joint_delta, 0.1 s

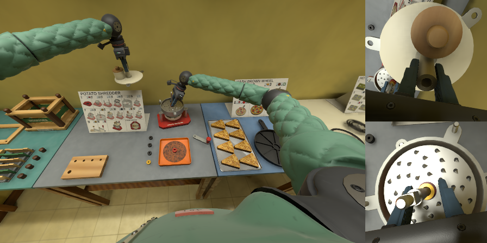R joints 68 41 -76 91 -87 68 -46, 842 -116 163, 0 48 -88, 100 0 0, 38. L joints 97 29 -92 76 -84 92 -43, 943 134 401, 0 0 -100, 100 0 0, 24. Torso joints 781. Base. Head -14 47. Camera 146 -20 738, 65 -16 -74, -24 -97 0

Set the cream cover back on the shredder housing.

R510509502506509508500500 L501500500501500501501476
